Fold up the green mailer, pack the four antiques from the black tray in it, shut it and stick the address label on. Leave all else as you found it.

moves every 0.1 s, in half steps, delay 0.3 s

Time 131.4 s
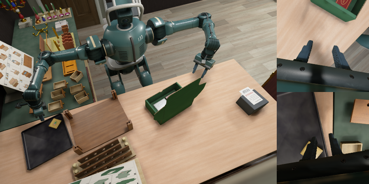C555 R335730366478597487450500587025e342680448 L582708426483597483428500569052e600665510

R500522500499500498482
R500512500
hold
hold
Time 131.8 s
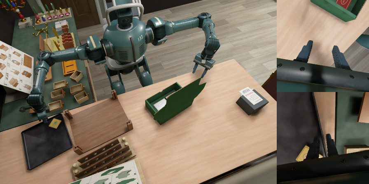C555 R335737366478597487450500587009e342680447 L582708426483597483428500569052e600665510

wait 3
R499500491
R497500481
R495502458
R493502443
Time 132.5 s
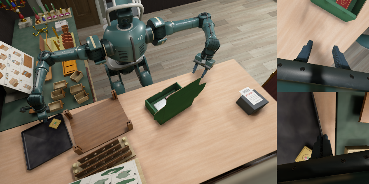C555 R335737366478597487450500587003e342680448 L582708426483597483428500569052e600665510

R492502434
R489502434
R489502434
R490502435
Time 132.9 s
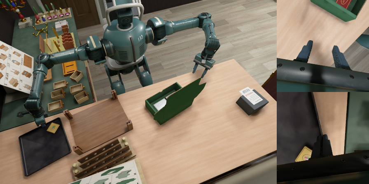C555 R334737355478597487450500587003e343677437 L582708426483597483428500569052e600665510

R492502434
R492502434
R492502434
R490502435
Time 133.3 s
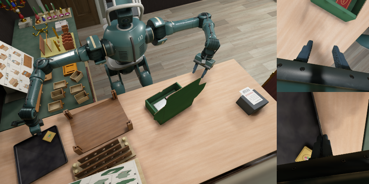C555 R332737343479597488450500587003e345675426 L582708426483597483428500569052e600665510

R489502434
R490502435
R491504449e545494441 Le499500498
R493504467498500504513
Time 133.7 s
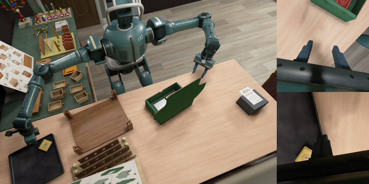C555 R330737328479597488450500587003e355672407 L582708426483597483428500569052e600665510

R493504481
R496502493
hold
R498498501500500500506
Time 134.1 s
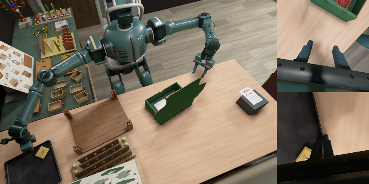C555 R329738320478597487450500587015e362671398 L582708426483597483428500569052e600666510

R498494501500500500500
R502484499500500500517
R513458499500494500500
R528436496502484499519
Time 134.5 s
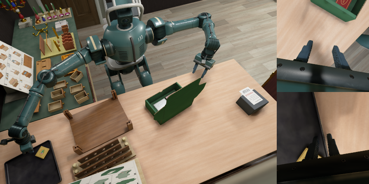C555 R328737320478597487450500587022e362671398 L582708426483597483428500569052e600665510

R540440496503466498500
R546462497505448497513
R550476497507438496500
R551478499507438496513
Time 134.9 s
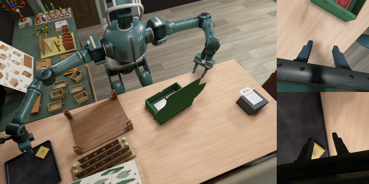C555 R332728320480597486443500582050e361669400 L582708426483597483428500569052e600665510

R554476499506438494500
R548478501506442494500
R531486500505464497500
R512494500502486499500
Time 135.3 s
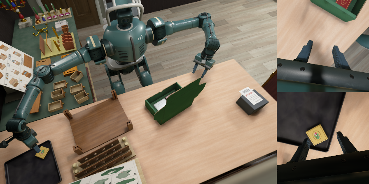C555 R343722319489598483414499551072e358668403 L582708426483597483428500569052e600665510

hold
hold
hold
hold
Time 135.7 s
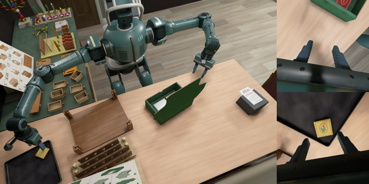C555 R348720319495598483405500530072e358667403 L582708426483597483428500569052e600665510

hold
R498502501
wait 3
R495542489500500500496
R492582479e524506471
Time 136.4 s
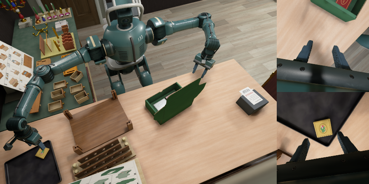C555 R348720319495598483405500530072e358667403 L582708426483597483428500569052e600665510

R494584483e522508474
R497554492500500500500e512512485
R498534501
R500524500
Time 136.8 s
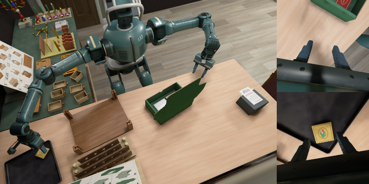C555 R347732316495598483405500530068e361668399 L582708426483597483428500569052e600665510

R500514500
hold
hold
R500500500500500500485
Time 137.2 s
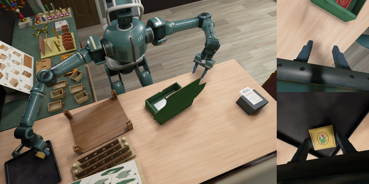C555 R347738316495598483405500530068e362671398 L582708426483597483428500569052e600666510

hold
hold
hold
hold
R500500500500500500492
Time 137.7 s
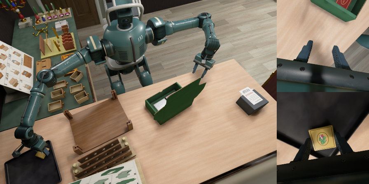C555 R347738316495598483405500530058e362671398 L582708426483597483428500569052e600666510

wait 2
R519454507500498500500
R541410517500494500500
R569396527500490500500
R591416535500488500500
R608448541500486500500
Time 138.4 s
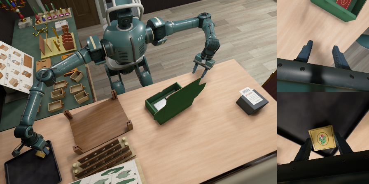C555 R349732317495598483404500529058e361670399 L582708426483597483428500569052e600666510

R621476546502484499500
R628494549502484499500
R629498551502482499500
R629498551502482499500e506492494
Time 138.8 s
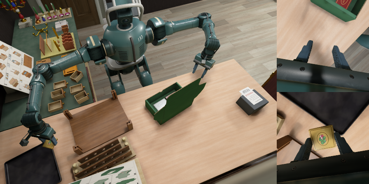C555 R369717325496598482402500520058e355668407 L582708426483597483428500569052e600665510

R629496551501482497500e514486482
R631496550501482497500e520478476
R629496551502482499500
R628496549502484499500
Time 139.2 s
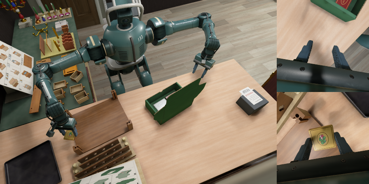C555 R398716336498598482400500507058e356667406 L582708426483597483428500569052e600665510

R628498549502484499500
R628496549502482499500
R626496550500482500500e564470448
R625494549499482498500e574466449
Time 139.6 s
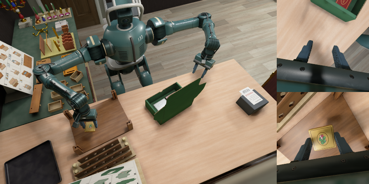C555 R422715345500598482400500496058e361663401 L582708426483597483428500569052e600665510

R625494549499482498500e584468449
R625494549502482499500e594474450
R625496549502484499500e602476455
R627494548502484499500e610478461
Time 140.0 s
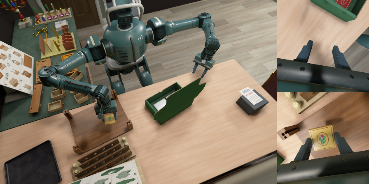C555 R452714356503598482402500481058e379655387 L582708426483597483428500569052e600665510

R627496548499482498500e616482470
R626496546499482498500e617486479
R626496543499484498500e622490487
R629496537500484500500e624498495
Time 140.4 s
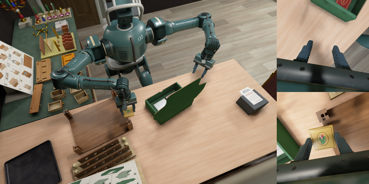C555 R475713365505599484404500471058e395652380 L582708426483597483428500569052e600665510

R633498527500482500500e626502506
R634500522501482497500e626506516
R634500522501482497500
R634498522499482498500
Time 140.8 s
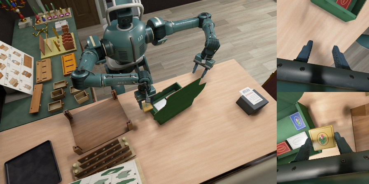C555 R506712374506599484409499458058e428650377 L582708426483597483428500569052e600665510

R626502520499484498500
R592514515499490498500
R552534507 L500500500
R521558499e524526508
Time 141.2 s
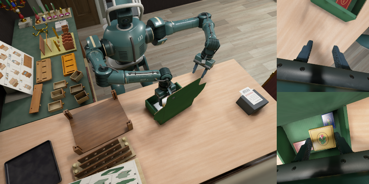C555 R530712378509599486414500448058e448652382 L582708426483597483428500569052e600665510

R505576497
R499584498
R498582501
R500564500
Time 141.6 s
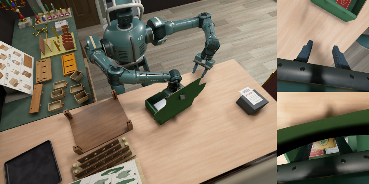C555 R541721380509598486416500446058e461658387 L582708426483597483428500569052e600665510

R500540500
R499518498
R500504500500500500510
R500500500500500500506
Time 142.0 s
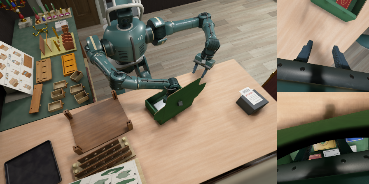C555 R541737380510598485416500446058e462668387 L582708426483597483428500569052e600665510

hold
hold
hold
hold
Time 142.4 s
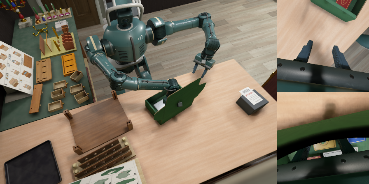C555 R541738380509598485416500446064e462668387 L582708426483597483428500569052e600665510

R500496500
R500488500
R500456500e498470501
R500420500e494452502
R499400498e495446503
R494404494500498500497e489450502
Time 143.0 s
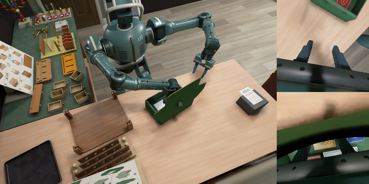C555 R541736380510598485416500446064e462666387 L582708426483597483428500569052e600665510

R467426478499494498500
R437448464498488497500
R419462454500484496500
R418464452500482496497
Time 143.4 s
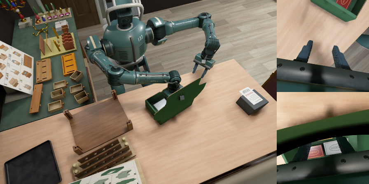C555 R540718380510598485416500446062e460657387 L582708426483597483428500569052e600665510

R419464454498482497500e409482475
R419464454498484497500e410486481 L499498498500498500500
R419462454501484497500e412490487 L489482490502484499500
R418464452501484497496e412494492 L477466479504470500500
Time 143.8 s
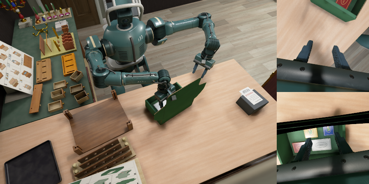C555 R523708370515598485423502436058e438651379 L582708426483597483428500569052e600665510

R420464451498484497500e415496497 L472458475506464501500
R421464453498484497500e417502500 L472458475506462501497
R422464455498482497500e421502505 L474458474506462501500
R419462454498482497496e427502508 L472458475506462501500
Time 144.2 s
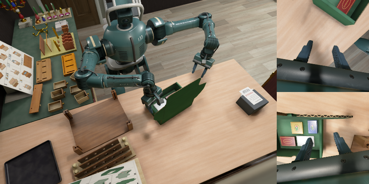C555 R506700360520597486432504427054e419650377 L579704423486597482419499558052e601662505

R419462454500484496500e429504511 L472458475506462501500
R419462454500484496500e435506513 L472460475506460501500
R418464452498484497500e443502515 L472458475506460501500
R421464453498484497496 L472458475506462501497
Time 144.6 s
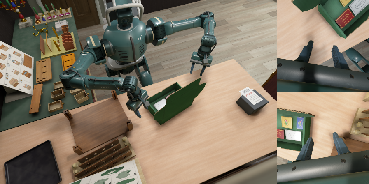C555 R491693352524596487441504420050e407650378 L574696419489598483407497537049e601658499

R421462453498484497500 L472458475506462501500
R426464457498484497500 L473462477506464501500
R452478473499490498500 L484476486503478501500
R482492490
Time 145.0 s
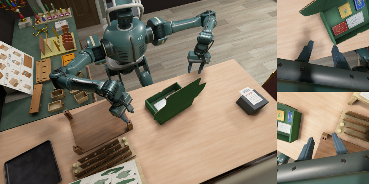C555 R474685342528595489451505413046e394651381 L569687413494599485401495509046e599651490

R500500500
R503500501500500500500 L500502500
R500502500 B499500501
B491502511
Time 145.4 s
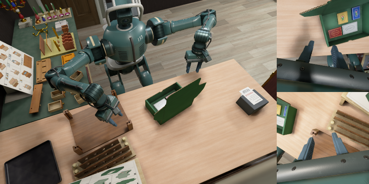C555 R463680336531595491457505410046e389652382 L565682410496599486400495492046e597646485

B476506528
B461509544
B453511552
B455510550
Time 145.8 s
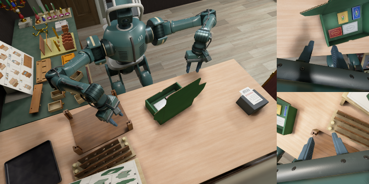C555 R466681338531595492459506409046e392653384 L566682414496599486401495490046e596646493

B467508538
B484503518
hold
hold
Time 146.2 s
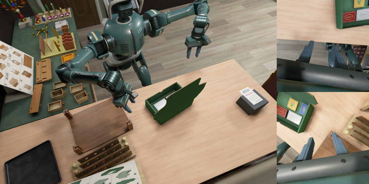C555 R483680359532595496473505404046e403652392 L571682448498599485403495476046e590647529

hold
hold
hold
hold
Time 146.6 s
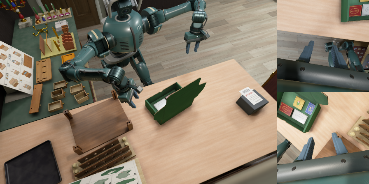C555 R484681360532595497474505404046e403652393 L571682451499599486403495475046e589647531

R532500475496482493500 L514500455490520499500
R563500451493464485500 L529498411483538499500
R582502439492458484500 L537500387480548498500
R582502446492462484500 L536500385477548498500e495504432
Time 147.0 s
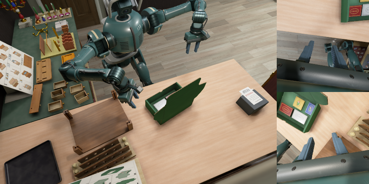C555 R485681360532595497475505403046e405653392 L571682451498599485403495476046e589647529

R584498476494476487500 L534498389476548496500
R585498503497490495500 L535498390477548498500
R557500511 L534498389477550498500
R522500505 L528498390477546498500
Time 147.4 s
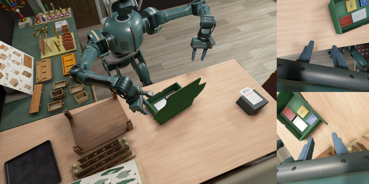C555 R501681349543590502503501400046e422655390 L578682428491596472401494510046e589648514

L496498396485530498500e463506407
L466498408492514498500e458496418
L467498443
hold
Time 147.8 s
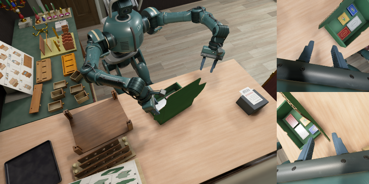C555 R511680350544590502505500400046e429654391 L584682405481591463410499543046e583651496

hold
L500500500
R500504500 L498502497
R508524502e497506499 L493520488
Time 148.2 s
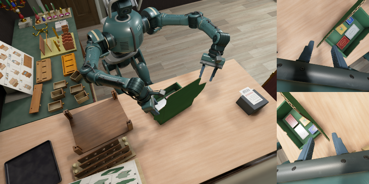C555 R511680350544590502505500400046e429654391 L579682395480590461411500546046e579651489

R518546503e503514498 L487540480
R526556500e511522498 L485554476
R525552503499502498488e511520495 L486550478500498500488
R517532508499512498500 L488530489498488501500
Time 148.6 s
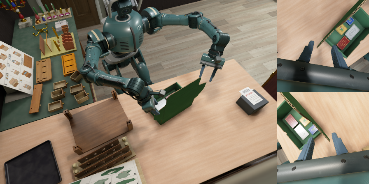C555 R512683351544590502505500400046e429656390 L578684394480590461411500546046e579652488

R507512515500522500478 L486510500498478501477
R501500516500530500500 L484498505499470498500
R503498517500532500475 L483498503500468500475
R506498517500534500500 L479500501498468501500e502478511
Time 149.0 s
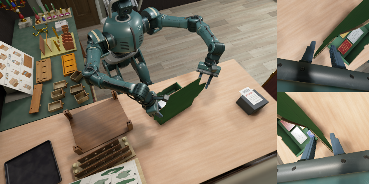C555 R516692352544590500499500400030e429658390 L575693390482590460409500541029e580655488

R508500516500534500500 L483500499498466501500
R505500511500534500500 L488500500500464500500
R506500510500534500500 L489500497500466500500
R505500511496534498500 L488500500497466499500
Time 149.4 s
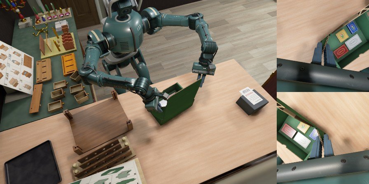C555 R517692355543590490476500403003e426656390 L571692391492590456402500519003e580651490

R504502514495536496500 L487500501493466497500
R502502515494536494500 L488500503493464497500
R501502513494534494500e496482505 L488500503493464497500
R500502512494534494500 L486500504493464497500
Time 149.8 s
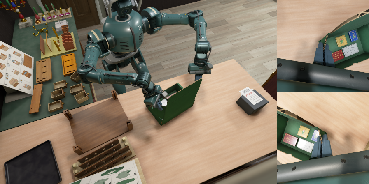C555 R518692357540589478453499412002e424654390 L570693392503589454400500493002e580648492

R500502512493536493500 L487500506491466496500e489476497
R497504514491534489500 L486502509488468496500e489474502
R495506518487532487500 L484504512484470493500
R491508520485530484500 L484506515480470494500
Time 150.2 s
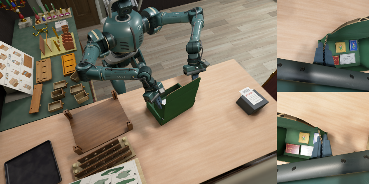C555 R518693360536586464432498427002e424651391 L567693393518586452406501467002e578644492

R489510521482526483500 L483508518477472493500
R488512522478520481500 L484512520475480490500
R485516521476514480500 L485514521473486487500
R485518521473508479500 L486518523473492484500
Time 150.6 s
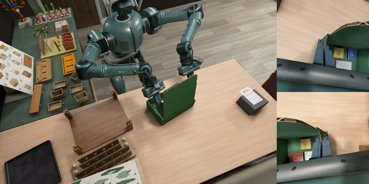C555 R516694364535578448417500444002e422650391 L564694395533578447415500448002e577641493

R483522522472504478500e485516495 L486520523472496482500e506508501
R485524521470502479500 L488522522471498480500e504514495
R485524521470500479500 L489524521471498480500e503524486
R487526517470500479500 L490528518471498480500e503532479
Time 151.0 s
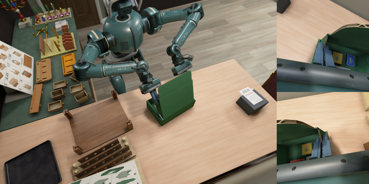C555 R514696368539564434413502451002e420652391 L561697399544564436419497441002e578641494

R489528516470500479500 L492530517471498480500e499538472
R490530514469500477500 L492532514468498480500e494546464
R490530514469500477500 L492532514468498480500
R491530513469500477500 L493532511470498479500e494566464
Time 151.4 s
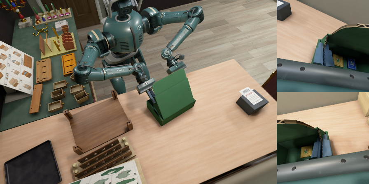C555 R511702372547538421413504450002e420659389 L558702404552538423418496442002e579648490

R493530511472500478500 L496532509472498482500e497576473
R496520509483498485500 L499522506483498487500e500554486
hold
hold
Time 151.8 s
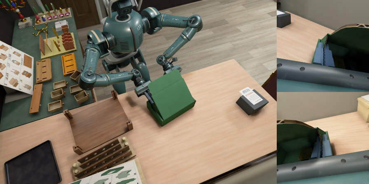C555 R509709375551512415414505449002e424670388 L556709407555511417417494444002e579661484

L503500498
R500500500499498498516
R499500503
R497500507502498499513
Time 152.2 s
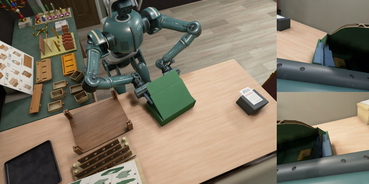C555 R509711376551506414414506449002e425672388 L556711408555505417417494444002e579664483

R488498522
R475494539
R470492550e491522501
R468490546501496502509e479518501
